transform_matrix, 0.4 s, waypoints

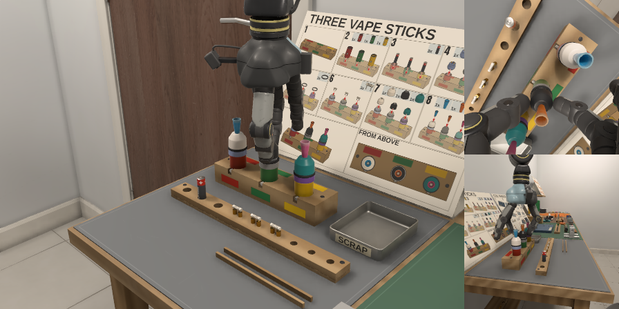R 671 206 105, 0 1 -100, 80 60 0, 30, tips 0 -28 176, 30 98 175, 0 26 178, -30 100 174. Camera 145 -393 448, 54 73 -42, 79 -61 -3
matrix: -0.596 0.803 0.000 0.671 0.803 0.596 0.005 0.206 0.004 0.003 -1.000 0.105; gripper: 0.030; thumb: 0.000 -0.028 0.176; index: 0.030 0.098 0.175; middle: 0.000 0.026 0.178; ring: -0.030 0.100 0.174

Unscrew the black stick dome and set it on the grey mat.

matrix: 0.158 0.987 0.003 0.670 0.987 -0.158 0.004 0.207 0.004 0.002 -1.000 0.105; gripper: 0.042; thumb: 0.000 -0.034 0.176; index: 0.030 0.120 0.161; middle: 0.000 0.032 0.178; ring: -0.030 0.120 0.161
